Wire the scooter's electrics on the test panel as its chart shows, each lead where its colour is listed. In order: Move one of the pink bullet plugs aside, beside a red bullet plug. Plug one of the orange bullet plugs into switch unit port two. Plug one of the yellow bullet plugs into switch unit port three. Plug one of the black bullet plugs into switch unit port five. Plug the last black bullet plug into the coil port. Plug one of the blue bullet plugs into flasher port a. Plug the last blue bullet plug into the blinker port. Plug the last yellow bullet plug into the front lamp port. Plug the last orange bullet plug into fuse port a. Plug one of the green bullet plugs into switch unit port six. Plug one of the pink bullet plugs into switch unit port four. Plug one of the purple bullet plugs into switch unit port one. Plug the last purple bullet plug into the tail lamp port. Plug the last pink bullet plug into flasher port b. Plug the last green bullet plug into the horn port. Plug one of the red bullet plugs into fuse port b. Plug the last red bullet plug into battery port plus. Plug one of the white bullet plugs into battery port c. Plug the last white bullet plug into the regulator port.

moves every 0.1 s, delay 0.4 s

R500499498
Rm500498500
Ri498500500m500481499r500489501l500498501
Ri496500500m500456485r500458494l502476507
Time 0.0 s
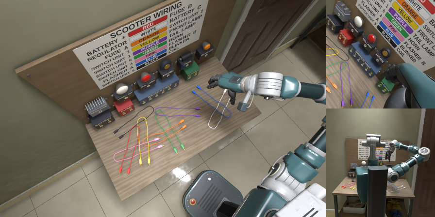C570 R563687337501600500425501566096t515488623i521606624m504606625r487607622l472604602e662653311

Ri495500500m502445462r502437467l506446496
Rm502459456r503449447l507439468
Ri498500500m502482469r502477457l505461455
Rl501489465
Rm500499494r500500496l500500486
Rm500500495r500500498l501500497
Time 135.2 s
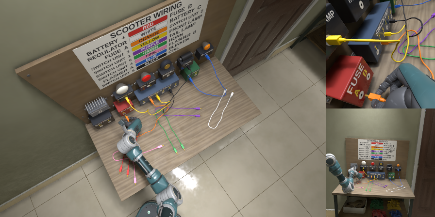C570 R452770333445565552581526552002t517534624i516556625m507545563r490543556l478542551e508750231

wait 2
R500499499
hold
R500500501501499501500
R499500502502499501500t500510497
R498500504
R497499504
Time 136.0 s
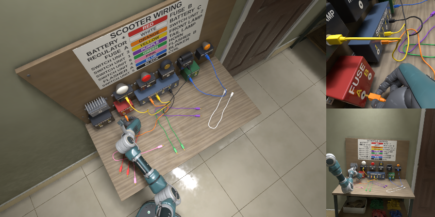C570 R452770334446565553582526552002t517534624i516556625m507545563r490543556l478542551e507750231

hold
Rt502512497i502488496
Rt502514495i502485494
Rt502517494i503483493
Rt503519493i504480491
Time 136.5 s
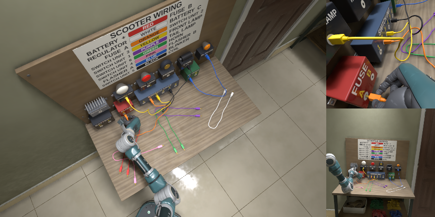C570 R451770335445564554581526553002t515534624i516556625m507545563r490543556l478542551e507750231

Rt503521492i504478490
Rt504524490i505476488
R497499500
R495499502500502500500
R493499503499504500500
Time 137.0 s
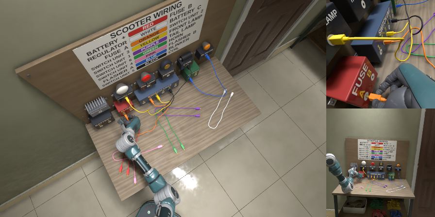C570 R451770335445564554581526553001t515535623i516556625m507545563r490543556l478542551e507750231

R492499504499506500500
R493499503499505500500
hold
R496500502
hold
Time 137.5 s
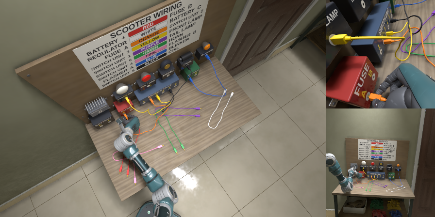C570 R449770336449565556584526547000t515535623i516556625m507545563r490543556l478542551e503750232

hold
R496500502
R495501503500501500500
R494501503500502500500
R494500504500502500500
R494500504t505522491i505475488
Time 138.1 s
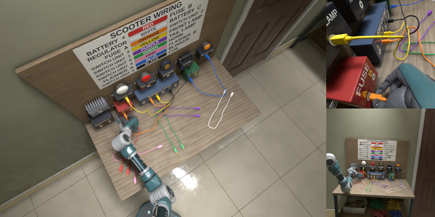C570 R449770336449565556585526546000t515536623i516556625m507545563r490543556l478542551e501750233

hold
hold
R494500504500501500500
R493499504
R492499505
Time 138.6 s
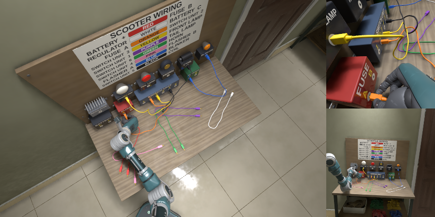C570 R449770337451566557586526544000t514536623i516556625m507545563r490543556l478542551e499750233

R492500504
Rt507521492
hold
hold
R497499501t503511497i502487495
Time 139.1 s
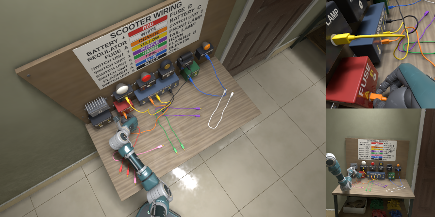C570 R448770337453567558587525542000t514536623i516556625m507545563r490543556l478542551e498749234

R500499500500500500500t499500500i500499500
R500499500t500499500i500501500
Rt500499500i500501500
R499500499t501498500i500501500
R501499496t501497500i500502500
R508497486t500491500i499510499m500499504r500499504l501498503e512503493
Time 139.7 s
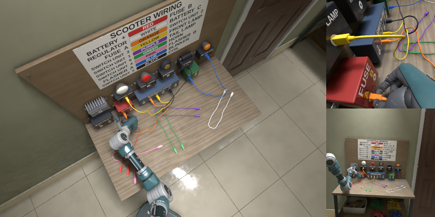C570 R449770337453567558587525542002t513535623i516558626m507545563r490543556l478542551e498749234

R516496473t500488501i499515499l500499503e522506483
R525494457t501491501i500511499m500499508r500498507l501497504e531509470
R530492447i500504500m500500505l501499505e535509460
R530488441m500500506r500501503l500500503e535507456
R526485442500499500500r500500502l500500503e533503457
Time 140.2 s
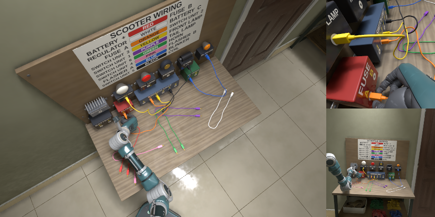C570 R451770333453567558587525542015t514526623i515568625m507544566r490542559l478541553e502751231

R519483450501493499500t500499500m500500503r500500502e537498465
R513483460501484499500r500499502l501499502e544490474
R509487474501474498500e554480486
R506490483502467498500e561470496
R504491488503464498500e564461504
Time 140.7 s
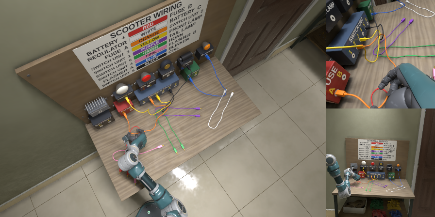C570 R464764308452566557586526543021t515522624i515572625m507544573r490541564l478540558e520753210

R502490489503463498500e562453510
R501490489503463498500e558444517
R500491489503463499500e553436524
R499492489503462499500e543435528
R499492490503463500500e530440530
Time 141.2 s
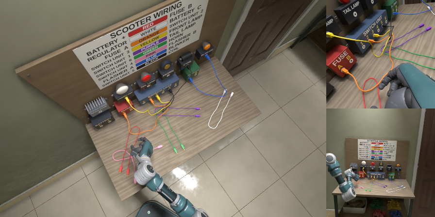C570 R467758295431567525551521584022t515521624i515572625m507544574r490541566l479539559e549738208

R499491491503465500500e519450528
R498491492503467501500e509466524
R498491493503467501500e498491518
R497491492503466501500e488517511
R496489490503464502500e480530511
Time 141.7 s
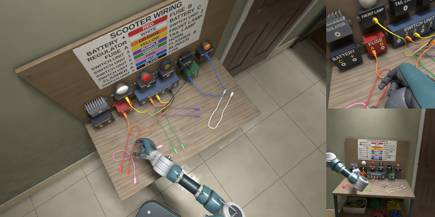C570 R468755289428568486496517599022t515521624i515572625m507544574r490541566l479539559e568709221

R496489489503463502500e479522520
R496490488503463502500
R496491488502463502500
R495490488502463502500
R495490488502463502500
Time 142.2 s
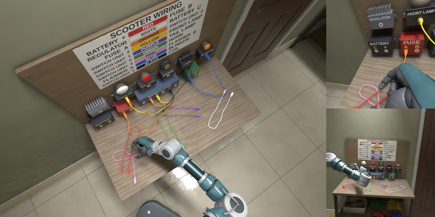C570 R467750283450569448436511576022t515521624i515572625m507544574r490541566l479539559e563713229

R495490487501463503500
R495491486501463503500e475480541
R495491486501463503500
R496491485500464502500
R496490486500466502500
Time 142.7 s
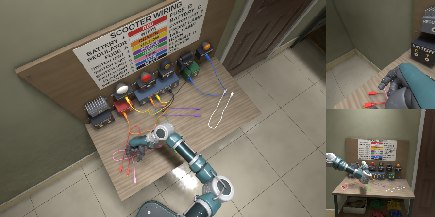C570 R467745277484569430404507529022t515521624i515572625m507544574r490541566l479539559e552710247

R497491486500468502500
R497490487500472502500
R499489487499481501500e484485514
R500489488499490501500e493489507
R501493491
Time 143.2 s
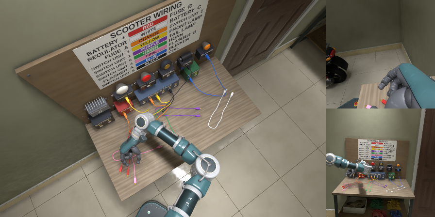C570 R466740270529570434408502461022t515521624i515572625m507544574r490541566l479539559e538698265

R501498495500499500500
hold
hold
hold
hold
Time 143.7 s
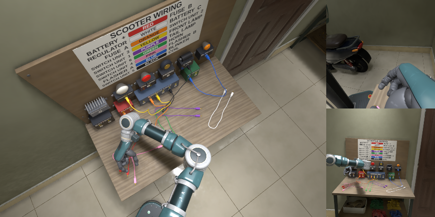C570 R466736266540570440417500445022t515521624i515572625m507544574r490541566l479539559e534693269

B499497500
B496492500
B492485500
B487478500
B483471500
B480465500
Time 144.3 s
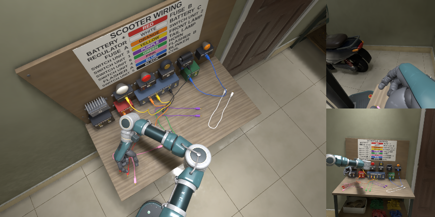C570 R466737266540570440417500445022t515521624i515572625m507544574r490541566l479539559e535693270

B478460500
B476456500
B475453500
B474451500
B473451500
